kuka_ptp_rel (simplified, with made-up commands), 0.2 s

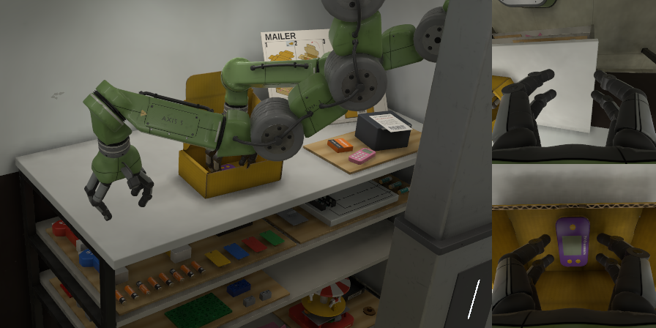R joints -37 32 20 26 27 -92 -26, 510 122 32, 0 -1 -100, -1 100 -1, 70, tips 19 -43 146, 18 43 146, -18 45 147, -18 -43 146. L joints 58 -12 49 64 62 -129 -99, 349 498 110, 21 -17 -96, 3 99 -17, 59, tips 19 37 146, 18 -38 146, -18 -38 146, -18 38 146. Torso joints 819. Base. Camera -764 979 826, 73 -51 -45, -54 -84 8

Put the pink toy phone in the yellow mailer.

R: PTP_REL {A1 -0.04, A2 -5.42, A3 7.42, A4 6.15, A5 4.85, A6 -10.93, A7 4.81}
R: GRIP(70.4)
R: SET_middle({middle_x 0.0, middle_y -1.2, middle_z -0.2})
L: PTP_REL {A1 0.01, A2 0.08, A3 -0.16, A4 -0.03, A5 -0.12, A6 0.18, A7 -0.15}
L: GRIP(59.5)
SET_torso({t1 0.8})
